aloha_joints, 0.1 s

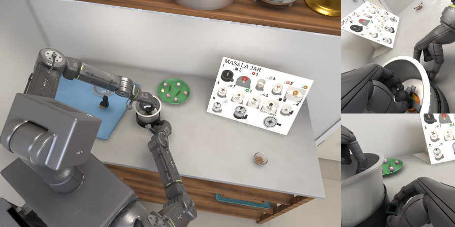R joints 29 5 -65 75 -11 -40 109, 524 130 23, 17 68 -71, 97 -25 0, 16, tips 13 23 104, 20 51 106, 6 52 105, -8 36 47, -18 35 43. L joints 85 52 -119 97 65 -23 24, 531 207 82, -2 1 -100, -80 61 2, 18, tips 12 -25 104, 20 -55 104, 4 -55 105, -8 -34 50, -18 -33 45. Torso joints 795. Base. Camera 43 -269 1082, 45 31 -83, 62 -78 5
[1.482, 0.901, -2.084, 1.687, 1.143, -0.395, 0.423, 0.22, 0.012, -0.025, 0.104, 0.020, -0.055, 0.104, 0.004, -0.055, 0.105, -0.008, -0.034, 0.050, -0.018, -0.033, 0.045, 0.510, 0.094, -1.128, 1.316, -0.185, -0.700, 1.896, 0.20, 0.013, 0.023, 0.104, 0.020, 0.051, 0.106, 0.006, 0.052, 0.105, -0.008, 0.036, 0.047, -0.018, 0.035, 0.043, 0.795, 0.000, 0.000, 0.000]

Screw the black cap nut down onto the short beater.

[1.409, 0.899, -1.970, 1.553, 1.841, -0.448, -0.564, 0.04, 0.014, -0.042, 0.098, 0.019, -0.047, 0.102, 0.004, -0.044, 0.101, -0.008, -0.034, 0.049, -0.017, -0.033, 0.044, 0.511, 0.090, -1.128, 1.312, -0.187, -0.702, 1.898, 0.02, 0.017, 0.042, 0.098, 0.019, 0.042, 0.102, 0.005, 0.042, 0.100, -0.008, 0.037, 0.047, -0.018, 0.035, 0.043, 0.796, 0.000, 0.000, 0.001]
